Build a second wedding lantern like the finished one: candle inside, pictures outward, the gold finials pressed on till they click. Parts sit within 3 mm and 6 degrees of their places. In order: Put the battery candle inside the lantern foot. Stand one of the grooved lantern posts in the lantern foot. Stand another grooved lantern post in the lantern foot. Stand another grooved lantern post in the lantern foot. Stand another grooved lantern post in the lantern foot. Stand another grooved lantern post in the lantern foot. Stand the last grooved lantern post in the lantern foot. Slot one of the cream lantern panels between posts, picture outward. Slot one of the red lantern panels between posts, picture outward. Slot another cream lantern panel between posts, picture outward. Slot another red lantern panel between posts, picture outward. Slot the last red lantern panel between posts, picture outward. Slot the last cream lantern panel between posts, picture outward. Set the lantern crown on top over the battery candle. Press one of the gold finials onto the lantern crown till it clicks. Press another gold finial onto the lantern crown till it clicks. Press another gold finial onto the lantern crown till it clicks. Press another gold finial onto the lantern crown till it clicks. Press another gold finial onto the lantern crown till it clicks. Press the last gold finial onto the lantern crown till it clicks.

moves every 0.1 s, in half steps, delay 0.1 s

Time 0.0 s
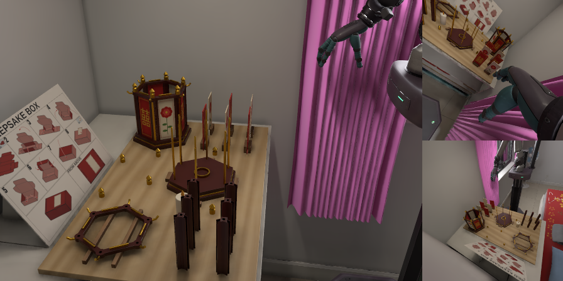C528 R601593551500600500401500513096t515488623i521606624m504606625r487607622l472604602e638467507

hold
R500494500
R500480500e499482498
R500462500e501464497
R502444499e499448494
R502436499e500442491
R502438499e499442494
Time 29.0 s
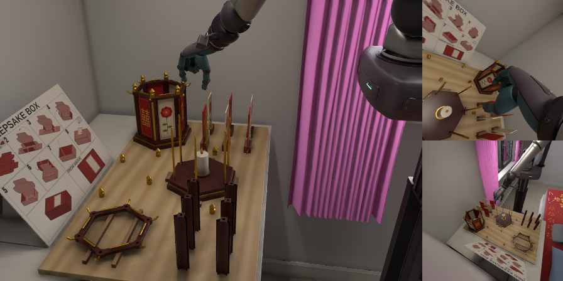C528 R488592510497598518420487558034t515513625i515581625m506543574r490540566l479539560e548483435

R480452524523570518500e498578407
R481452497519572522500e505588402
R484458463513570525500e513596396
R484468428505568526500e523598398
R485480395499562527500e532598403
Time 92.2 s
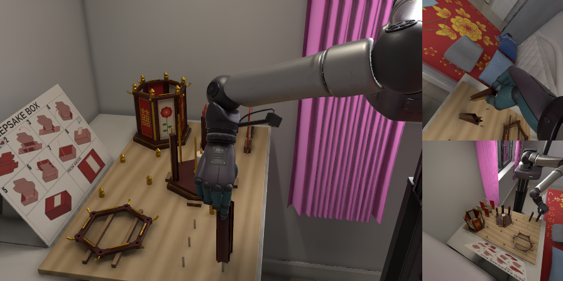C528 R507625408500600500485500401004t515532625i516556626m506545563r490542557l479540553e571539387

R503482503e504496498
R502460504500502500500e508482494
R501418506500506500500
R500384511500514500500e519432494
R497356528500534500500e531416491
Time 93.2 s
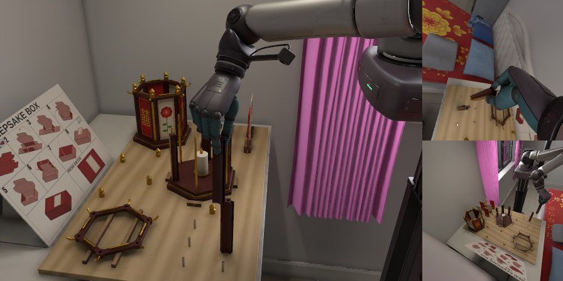C528 R505592417500600500446500416004t515532625i516556626m506545563r490542557l479540553e579519385

R482464584500610500500e547488488
R482470584500610500500e545498487
R482472584502610499500e542504486
R482470584503610501500e535508489
R480472583503610501500e524516490
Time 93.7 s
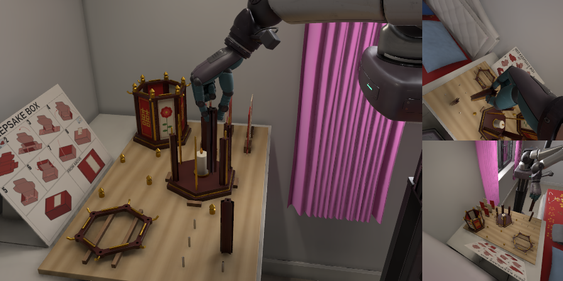C528 R501583436501600499401501486004t515532625i516556626m506545563r490542557l479540553e588516383

R480470583503610501500e506528493
R478470584503610501500e490548491
R478470584503610501500e468564497
R478472584503610501500e449576503
R481472585502612499500e428576514
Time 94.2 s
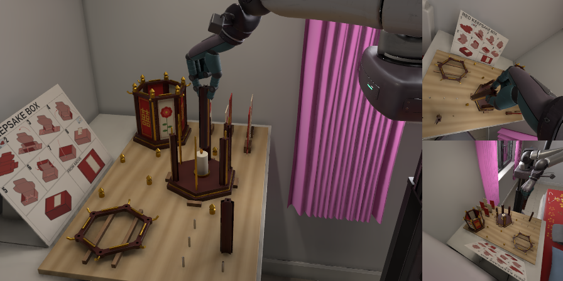C528 R496577452501600499420501560004t515532625i516556626m506545563r490542557l479540553e588521381

R481474585502612499500e408568530
R481478585502612499500e398558541
R482488582503608501500e392548552
R486502576503600501500e395540559
R490526561500580500500e418534551
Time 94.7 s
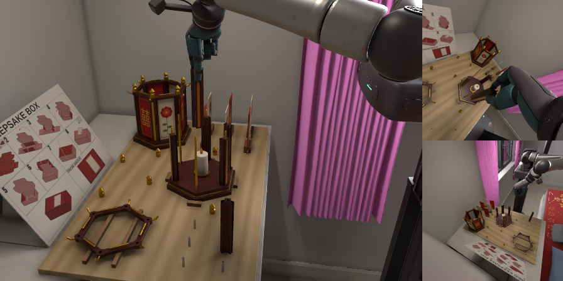C528 R492573467501600499478501598004t515532625i516556626m506545563r490542557l479540553e570534387

R493546544500558500500e440532542
R499552527500532500500e466530526
R501546513e484528514
R502528505
hold
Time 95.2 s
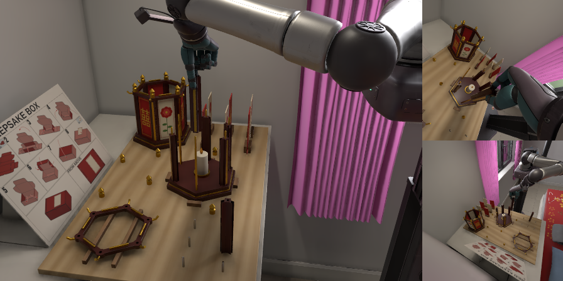C528 R490581476501600500518500598004t515532625i516556626m506545563r490542557l479540553e558541395

hold
hold
hold
R502500504496502502500
R500502504496504502500
R500504504496504502500
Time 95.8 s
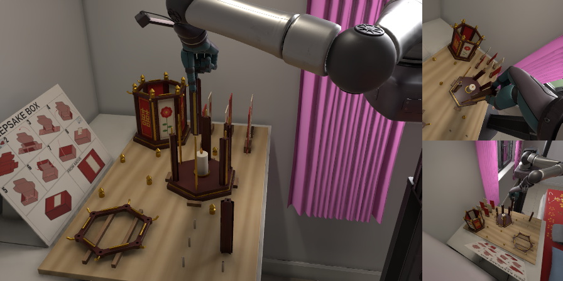C528 R490583476500600499519501598004t515532625i516556626m506545563r490542557l479540553e558542395

hold
R501502502
R503504503
R503506503
R503508503
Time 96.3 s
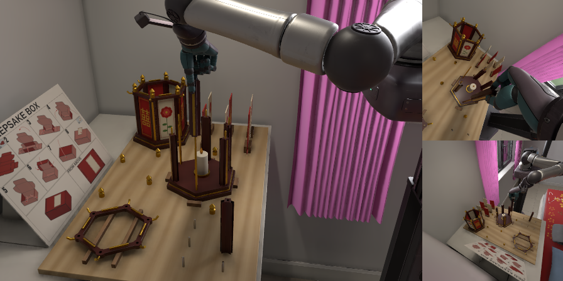C528 R490584476500600498520502598004t515532625i516556626m506545563r490542557l479540553e557542396

R503508501
R503510501
R503510501
R503508503
hold
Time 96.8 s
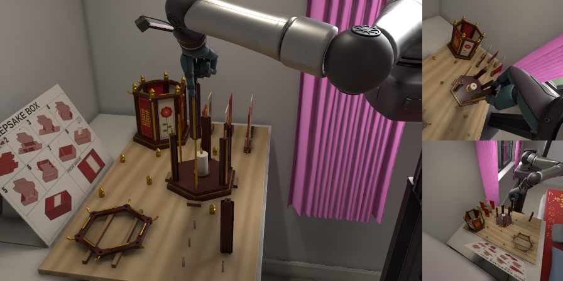C528 R490586476500600498520502598004t515532625i516556626m506545563r490542557l479540553e557543396

hold
hold
R501514502
R501528502
R503544501
R503552503e502534504
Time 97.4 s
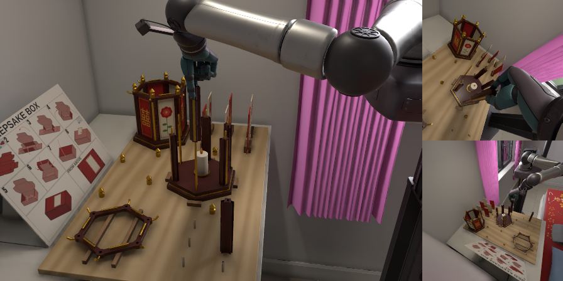C528 R490588476500600498520502598004t515532625i516556626m506545563r490542557l479540553e557544396

R503570501
R503586503
R503606501e509552505
R503618503e508554508
R503622503e501536508
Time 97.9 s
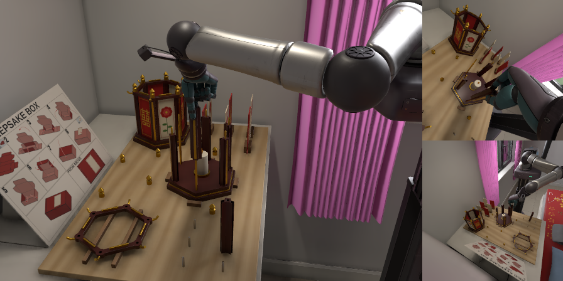C528 R490603476500600498520502598004t515532625i516556626m506545563r490542557l479540553e558552396

R503616503e495518509
R503592501e490496507
R503564501
R503534501
hold
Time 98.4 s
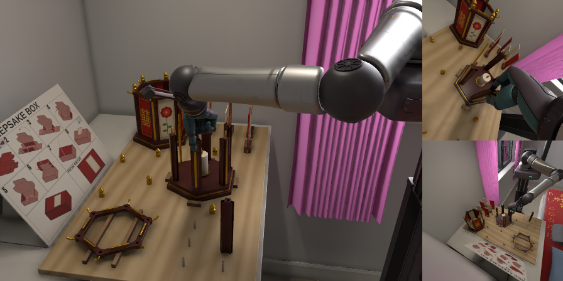C528 R490624476500600498520502598004t515532625i516556626m506545563r490542557l479540553e557556398

hold
Ri501495499l500499501
R501502502
Ri501494498
Rt500504499i500497499
Rt500499500i500499500l500501500
R503504503t500497500i500502500
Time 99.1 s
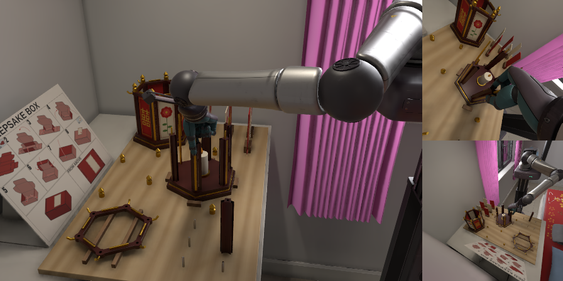C528 R490627476499600498520502598004t515532625i516557626m506545563r490542557l479539554e557556398

Rt500496500i500504500
Rt500490500i499513499m500500502r500499502l501500501
Rt500490500i499514499m500499508r500499504l501499504
Rt500495500i499510499
Ri500503500m500499511r500497504l500500503
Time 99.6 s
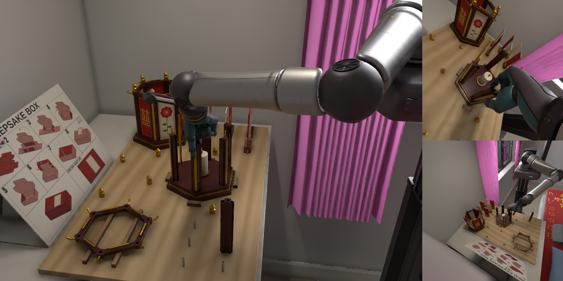C528 R490628476499600498520502598020t515522625i515569626m506544567r490541559l479539556e557556398

R501496502t500502500m500500510r500498504l500500503
R503486501i500499500m500500509l500500502
R503470501
R503444501r500501501l500500501
R503416501m500500497r500501501e501458488
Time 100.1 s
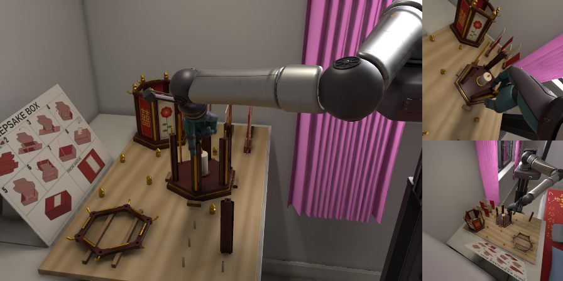C528 R490625476500600498520502598019t515523625i515570625m506544579r490539564l478539559e557555398

R503390503r500501501e501450488
R503378503m500500496r500501502e503442488
R503384501r500500501e500440491
R503400501e501448493
R503428501e497466499
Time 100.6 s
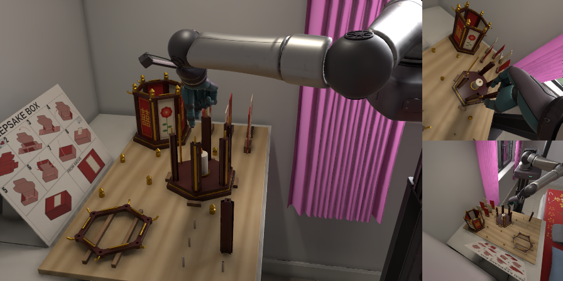C528 R490603476499600498520502598019t515523625i515570625m507544575r490540566l478539560e557545396

R502450504
R502472504
hold
hold
hold
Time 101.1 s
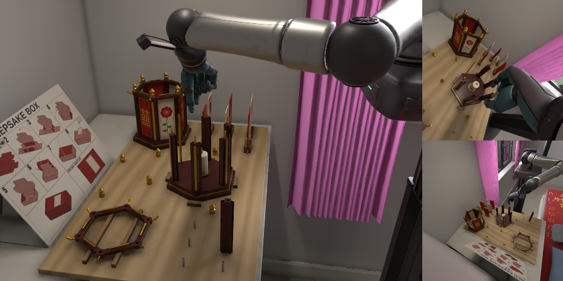C528 R490595476500600498520502598019t515523625i515570625m507544575r490540566l478539560e557539396

hold
R505500491
R509500466
R515500426
R526500386498498501500e569502454
R540500353500496500500e595504443
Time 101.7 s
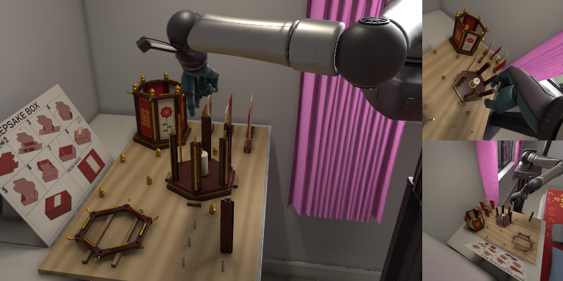C528 R491595469500600498520502598019t515523625i515570625m507544575r490540566l478539560e560539393

R555500336e614508441
R568498332502496499500e620504445
R575498342502496499500e620502456
R574500365502496499500e609502465
R563496396502496499500e588502477
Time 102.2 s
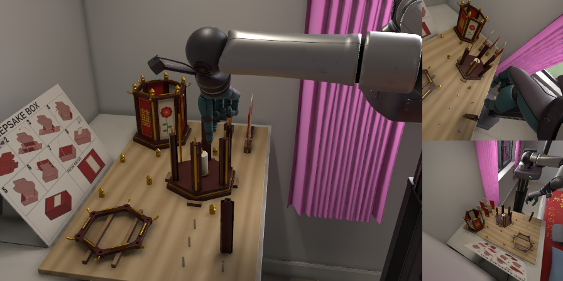C528 R503595436499600499517501599019t515523625i515570625m507544575r490540566l478539560e583540382

R546498432e562502486
R529498466e530496493
R512498488e510496498
hold
hold
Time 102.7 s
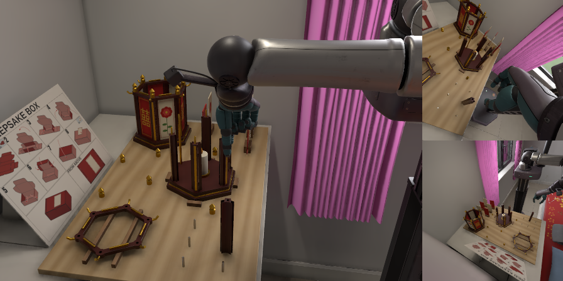C528 R510595424500600500516500599019t515523625i515570625m507544575r490540566l478539560e595540379

R503498501500500500500
hold
R503500501
R502502504
R502516504
R502544504
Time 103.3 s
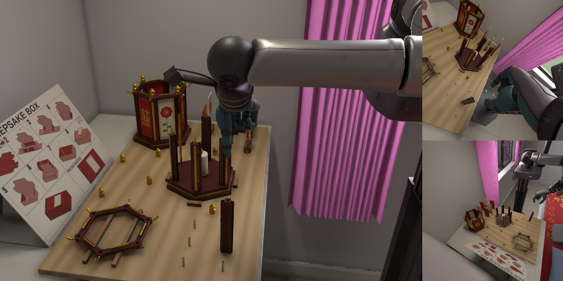C528 R510595424500600500516500599019t515523625i515570625m507544575r490540566l478539560e595540379

R503578501
R503610501e494558507
R503624501500500500500e493568510
R503620503e494566511
R503598503e496554511
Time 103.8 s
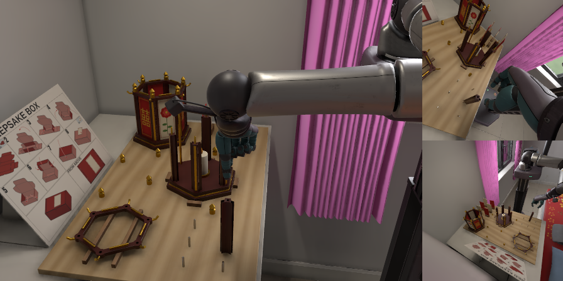C528 R510612424500600500516500599019t515523625i515570625m507544575r490540566l478539560e594548379

R503568503
R503542503
R502520504
R501508502
hold
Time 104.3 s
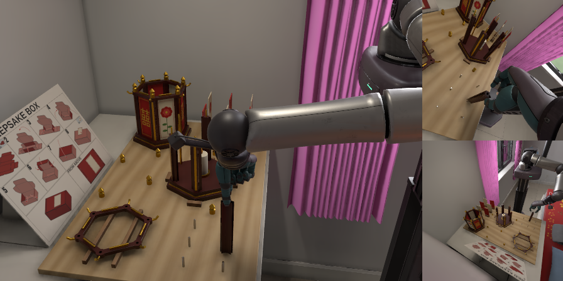C528 R510626424500600500516500599019t515523625i515570625m507544575r490540566l478539560e594556381

hold
hold
R503516501t500506500i500495500
R503532501500502500500
R503542503t500506500i500495500
R503538503t500506500i500495500
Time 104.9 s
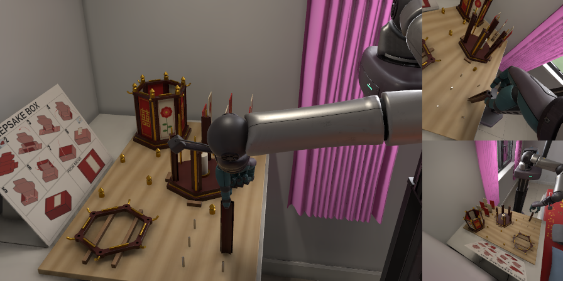C528 R510629424500600500516500599014t515527625i515567626m507544575r490540566l478539560e593557381

R503526503t500505500i500495500
Rt500505500i500494500
Rt500505500i501494500
Rt500506500i501494500
Rt500503499i500497499m500500499
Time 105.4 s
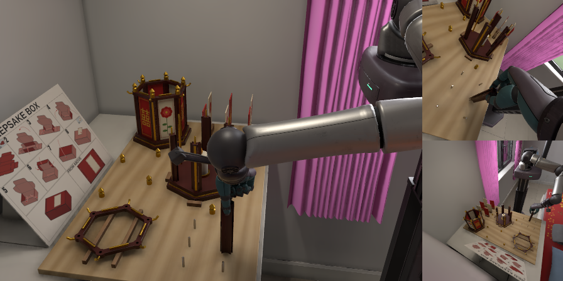C528 R510634424500600500517500599004t515533625i515560626m507544575r490540566l478539560e592559382

Rt501507497i501493497m500500497r500500498l501501498
Rt501509496i502491496r500500497
R501498502m500500497l501501497
R501488502t500510497i501491497m500500497r500500497
R501476502m500500497r500500497l500500498e504496498
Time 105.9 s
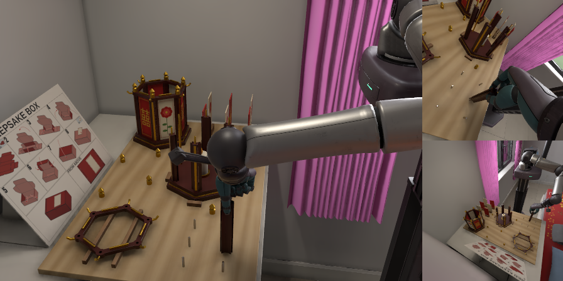C528 R510634424500600500517500599002t515534624i516559625m507544572r490540564l479540558e592559382

R503462501t501510498i501491498m500500497l500500498
R503454501m500500497r500500497l500500498
R503456501
R503464503m500500497r500501497l500501498
R502478504
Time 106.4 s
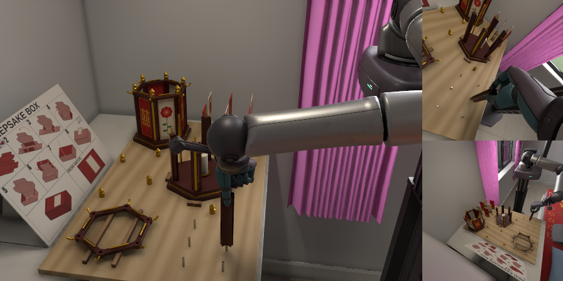C528 R510627424500600500517500599002t515535625i516559626m507544567r491540560l479540554e593556381

Rm500500497l500501498
Rm500500497r499501498l500501498
hold
R503498501
Rm500501499r500502499
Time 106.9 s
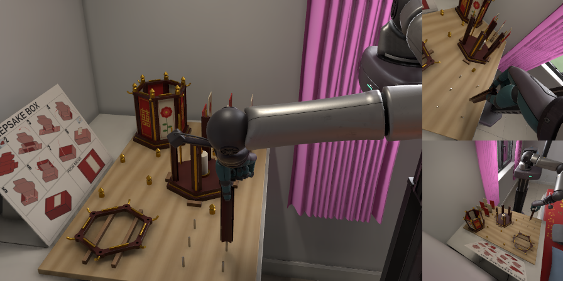C528 R510625424500600500517500599002t515535625i516559626m507544563r490541556l478542551e593554381

Rl501499501
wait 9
R501484502
R502462504e503488497
R499426507500498500500e506470493
R498392516500494500500e507452490
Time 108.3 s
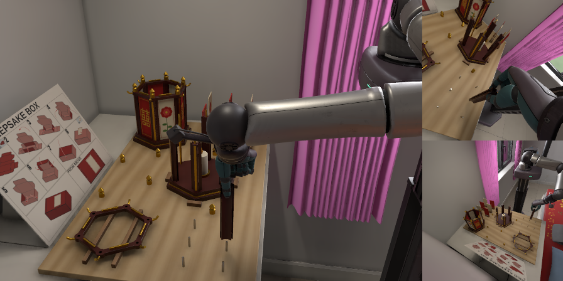C528 R510621424500600500517500599002t515535625i516559626m507545562r490543556l479541552e593553381

R489366535500488500500e500440491
R480358563500480500500e487432495
R469366592500470500500e476438500
R458382617500462500500
R451406637503454501500
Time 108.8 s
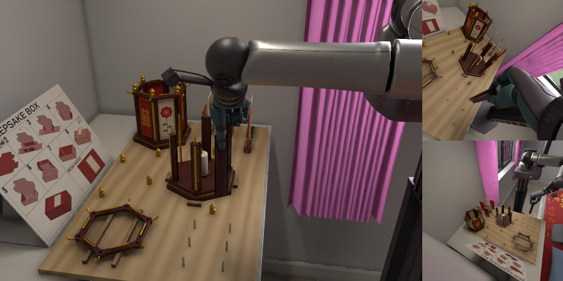C528 R506595435500600500504500600002t515535625i516559626m507545562r490543556l479541552e592542379

R447426648503450501500e429440522
R444442656503448501500e418434532
R443450658503446503500e407428543
R442454661503446503500e398410560
R443456663503446503500e391394581
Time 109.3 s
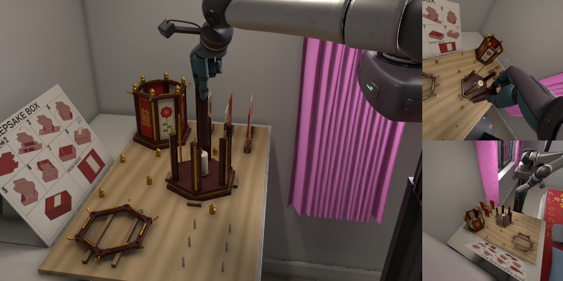C528 R494581465500600500468500595002t515535625i516559626m507545562r490543556l479541552e577527384

R441460664502444504500e388382604
R441464664502444504500e392378626
R444476656502448505500e400390640
R449492643502454505500e412410643
R460518607502464504500
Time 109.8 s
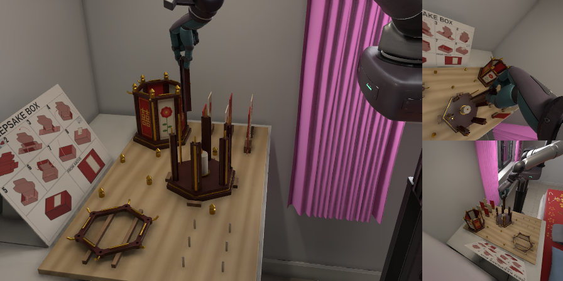C528 R481574498499600501435499576002t515535625i516559626m507545562r490543556l479541552e554504406

R473538573502474504500
R486546537
R496542515
R500526504
hold
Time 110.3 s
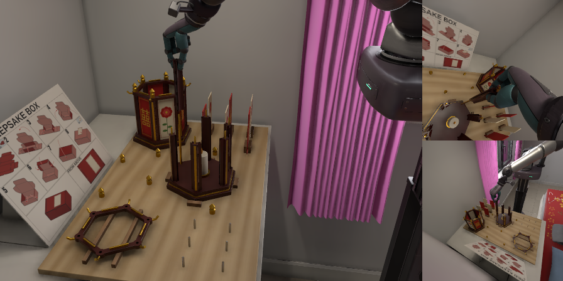C528 R477582510498600501425497566002t515535625i516559626m507545562r490543556l479541552e544497424

hold
hold
hold
R501502502502500499500
R500504500
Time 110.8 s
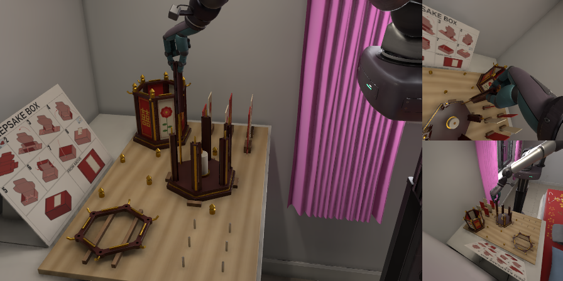C528 R477583510498600502425497566002t515535625i516559626m507545562r490543556l479541552e543498424

R500506500
R503506501
R503508503
R503508503
R503510503
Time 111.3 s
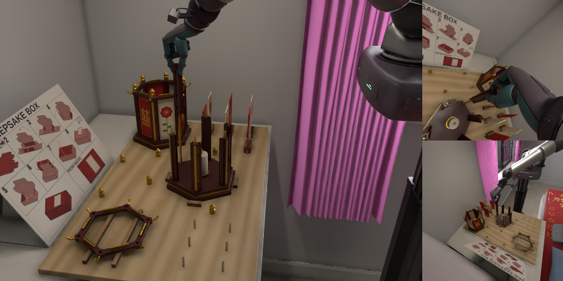C528 R476584510498600503425497566002t515535625i516559626m507545562r490543556l479541552e543499424

R503508501
R503508503
R503508503
hold
hold
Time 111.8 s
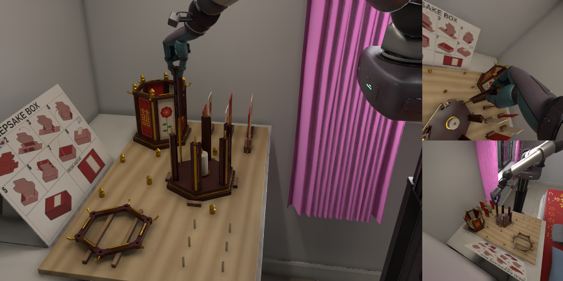C528 R476586510498600503425497566002t515535625i516559626m507545562r490543556l479541552e543499424

hold
hold
R503512501e494516496
R503528501e489522500
R503544501
R501554502
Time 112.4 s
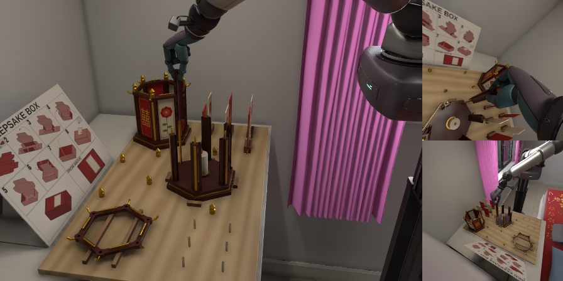C528 R477589510498600503425497566002t515535625i516559626m507545562r490543556l479541552e542501424

R502568504
R503586503e474552509
R503606503e468574507
R503620501e469590503
R503624501e471596504
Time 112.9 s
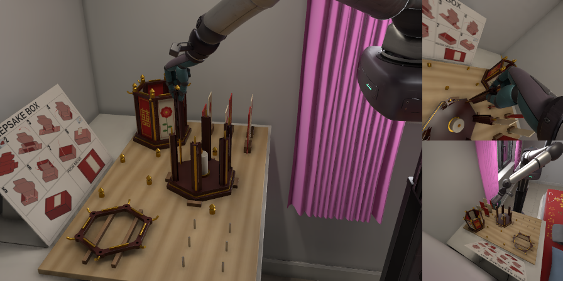C528 R476606510498600502425497566002t515535625i516559626m507545562r490543556l479541552e537509426

R503616501500500500500e477596503
R503592501e485582500
R503564501
R503536501
hold
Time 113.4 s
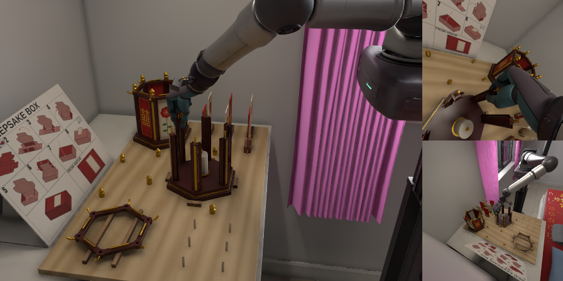C528 R476626510499600503425497566002t515535625i516559626m507545562r490543556l479541552e533527426

hold
Ri501495498l500499501
hold
hold
R502502504t501506498i500496499
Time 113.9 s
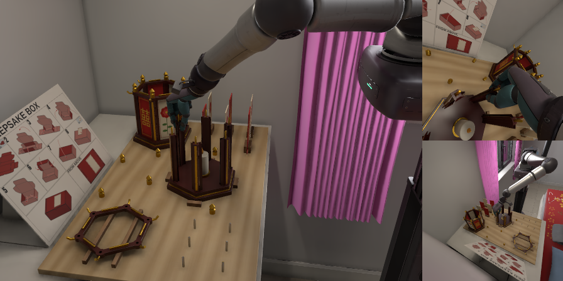C528 R477627510498600503425497566003t515535625i516559626m507545562r490543556l478540553e533529426

Rt500501500i500499500
R502502504t500498500i500501500l500501500
Rt500496500i500504500
Rt500492500i499508500m500500502r500499501l500500501
Rt500488499i499511500r500499502l500500503
Rt500491500i499507500m500498507r500498506
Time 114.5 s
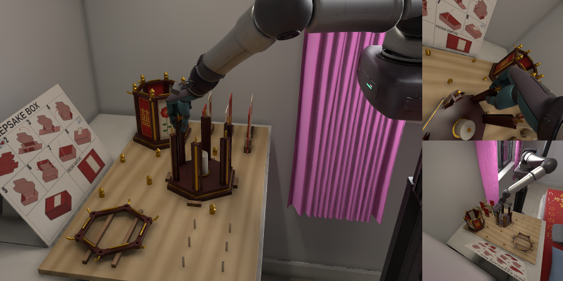C528 R476628510498600503425497566009t515531625i516563626m507545563r490543556l478541553e533529426

Rt501496500m500497506r500499504l501500503
Rm499499508r500499507
R503492503t500506499i500497499m499500506r500499505l501499504
R503476503t500511498i501491498m500501503r500499503l501499502
R506456504500502500500t500505499i500496499m500501502r500500502l500499502
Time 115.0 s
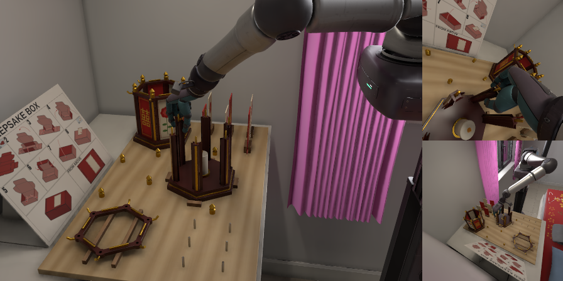C528 R476628510498600503425497566018t515523625i515570626m506543572r490541564l479540557e533529426

R510436509500508500500t501510498i501490498m500500499r500500499l500500499
R520430520500522500500t500497501i499502501m500500501r500500501l500500501
R532438534500540500500t500503499i500497499m499500500r500500499l501500500e509414525
R544448546500552500500t499494501i499505501m500500502r500500501l500500501e508444514
R553460555498562501500m500500501l500500501e506508484
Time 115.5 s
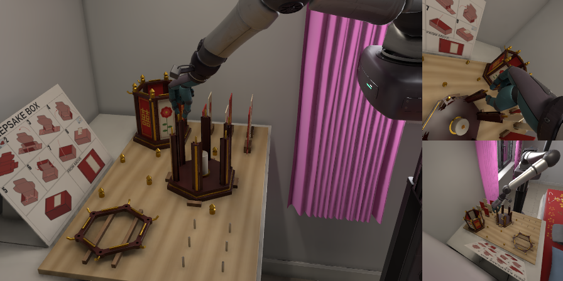C528 R479616512499600503432497573008t515531624i515564625m506543573r490540565l479539559e534516428

R559466566498572501500t500496501e503570462
R568476571499582498500e498606461
R574480579499594498500e492618482
R582482586500602500500e483612512
R587484593500608500500
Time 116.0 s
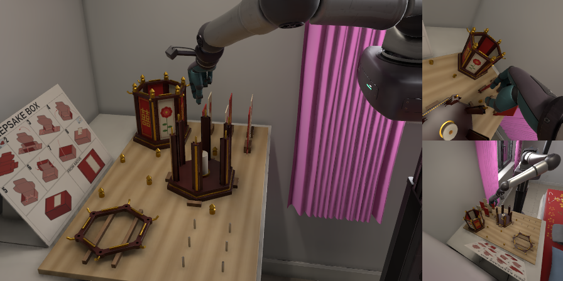C528 R491610525500600501477499597013t515527624i515566625m506543574r490540566l478539560e534526423

R589486594500610500500
R589488594500610500500e465560590
R589488592500610500500
R589490592500610500500
R589490592500608500500
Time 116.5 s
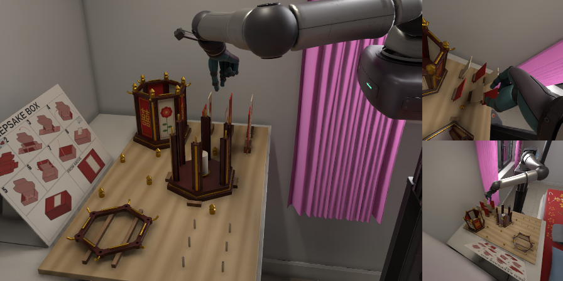C528 R508607544501600501551499586013t515527624i515566625m506543574r490540566l478539560e528541437

R589494594500608500500e477512656
R589502592501608502500e487512670
R586524591501606502500e502516674
R584548586501602502500e517522678
R567574569498582501500e528534649
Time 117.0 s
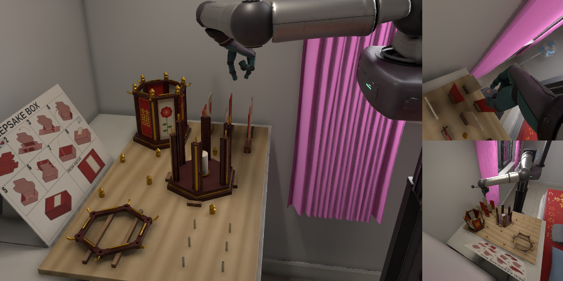C528 R526607563500600500597499525013t515527624i515566625m506543574r490540566l478539560e524544468

R550590548498558501500
R528582525500532500500
R513562510
R504536500
hold
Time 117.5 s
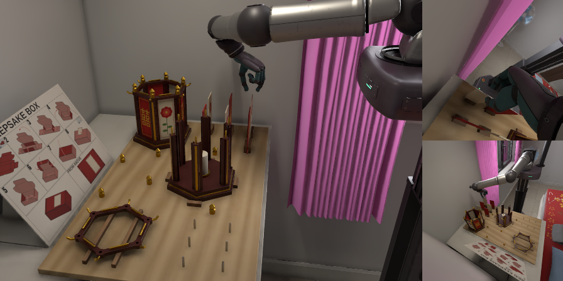C528 R535623573501600500599499485013t515527624i515566625m506543574r490540566l478539560e529551491

hold
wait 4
R501498497
hold
R501498497
hold
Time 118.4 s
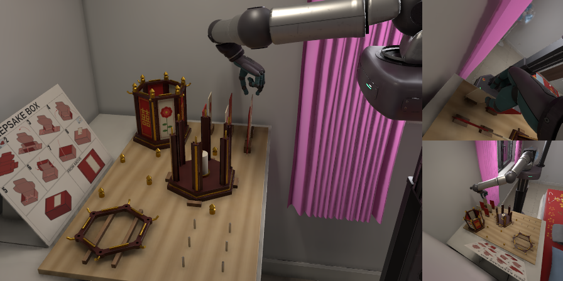C528 R535625572500600500599500485013t515527624i515566625m506543574r490540566l478539560e529552491

hold
R503514497t500505500i500497500
R503532497499500503500
R503542497i500497500
R504538498t500504500i500497500
R502524499t500504500i500497500
